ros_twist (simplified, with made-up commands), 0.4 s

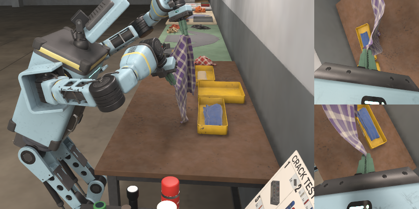R 526 -58 274, 39 46 -80, 92 -27 29, 2. L 564 191 440, 25 -31 -92, -80 47 -37, 2. Base. Camera 633 -1402 701, -12 92 -37, 99 12 -1

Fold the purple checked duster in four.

right_twist: {linear: {x: 0.056, y: -0.090, z: 0.125}, angular: {x: -0.58, y: 0.05, z: 0.11}}
right_gripper: {position: 0.000}
left_twist: {linear: {x: 0.016, y: -0.006, z: -0.040}, angular: {x: -0.38, y: 0.13, z: 0.42}}
left_gripper: {position: 0.000}
cmd_vel: {linear: {x: 0.000, y: 0.000}, angular: {z: 0.000}}
